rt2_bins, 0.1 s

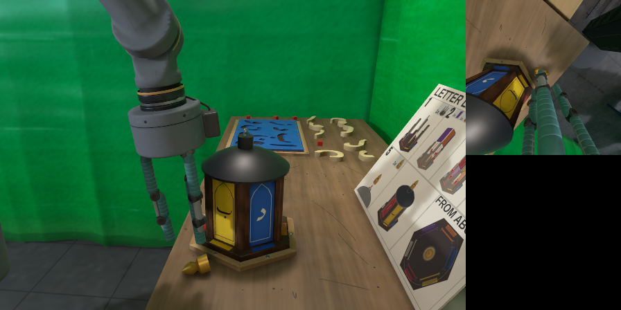R 280 -274 84, 3 -12 -99, -98 20 -5, 45. Base. Camera -200 -404 383, 93 11 -34, 12 -99 0

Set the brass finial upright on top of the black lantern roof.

0 127 128 126 128 128 128 165 128 128 128
